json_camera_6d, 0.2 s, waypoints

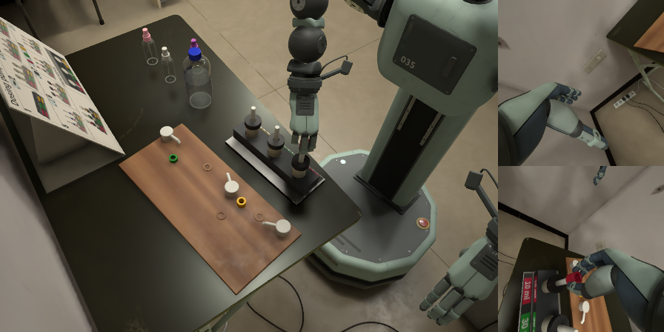R 117 -49 840, 0 54 84, -3 84 -54, 15, tips 13 25 105, 20 52 105, 6 53 105, -9 35 51. L 302 184 619, -1 56 83, 73 -57 39, 81, tips 13 10 103, 18 -89 104, 3 -89 105, -11 -90 102. Base. Camera 827, 1 -56 -83
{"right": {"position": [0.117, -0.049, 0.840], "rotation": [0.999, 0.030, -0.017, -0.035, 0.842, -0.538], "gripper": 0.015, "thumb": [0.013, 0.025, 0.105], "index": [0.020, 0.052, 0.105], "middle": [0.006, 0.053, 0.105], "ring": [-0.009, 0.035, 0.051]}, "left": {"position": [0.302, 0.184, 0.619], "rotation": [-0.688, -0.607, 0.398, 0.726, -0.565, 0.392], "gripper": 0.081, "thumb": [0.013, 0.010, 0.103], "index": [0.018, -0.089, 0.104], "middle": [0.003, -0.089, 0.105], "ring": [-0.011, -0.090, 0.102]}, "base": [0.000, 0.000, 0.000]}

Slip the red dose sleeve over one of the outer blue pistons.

{"right": {"position": [0.116, -0.046, 0.846], "rotation": [0.999, 0.030, -0.017, -0.035, 0.842, -0.538], "gripper": 0.000, "thumb": [0.013, 0.031, 0.103], "index": [0.020, 0.050, 0.105], "middle": [0.005, 0.050, 0.104], "ring": [-0.009, 0.035, 0.051]}, "left": {"position": [0.302, 0.184, 0.619], "rotation": [-0.688, -0.607, 0.398, 0.726, -0.565, 0.393], "gripper": 0.081, "thumb": [0.013, 0.010, 0.103], "index": [0.018, -0.089, 0.104], "middle": [0.003, -0.089, 0.105], "ring": [-0.011, -0.090, 0.102]}, "base": [0.000, 0.000, 0.000]}
